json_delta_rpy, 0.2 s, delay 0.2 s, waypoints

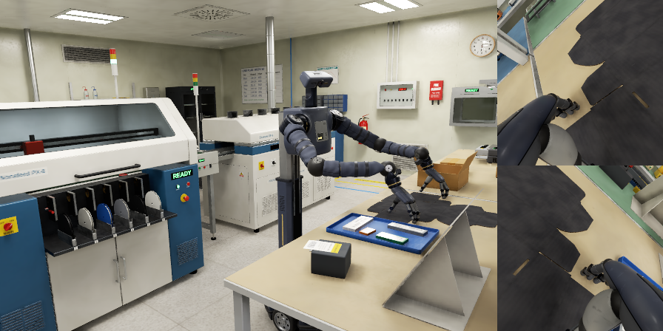R 656 -190 874, -17 -1 -99, 99 1 -17, 96, tips 15 -12 123, 21 106 124, 4 107 125, -13 107 122, -28 104 102. L 650 267 874, -16 0 -99, -99 -1 16, 96, tips 15 12 123, 21 -106 124, 4 -107 125, -13 -107 122, -28 -104 102. Base. Camera 1225 -1806 1428, -67 72 -19, 73 68 -3

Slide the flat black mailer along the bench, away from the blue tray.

{"right": {"position": {"x": 1.3, "y": -0.1, "z": -3.8}, "rotation": {"roll": 0.0, "pitch": 0.5, "yaw": 0.0}, "thumb": {"thumb_x": 0.0, "thumb_y": 0.1, "thumb_z": 0.0}, "middle": {"middle_x": 0.2, "middle_y": -0.5, "middle_z": 0.4}}, "left": {"position": {"x": 0.9, "y": 0.2, "z": -3.8}, "rotation": {"roll": 0.0, "pitch": 0.2, "yaw": 0.0}, "thumb": {"thumb_x": -0.1, "thumb_y": -0.1, "thumb_z": 0.0}, "middle": {"middle_x": 0.1, "middle_y": 0.4, "middle_z": 0.3}}, "base": {"forward": 0.0, "left": 0.0, "turn_left": -0.1}}
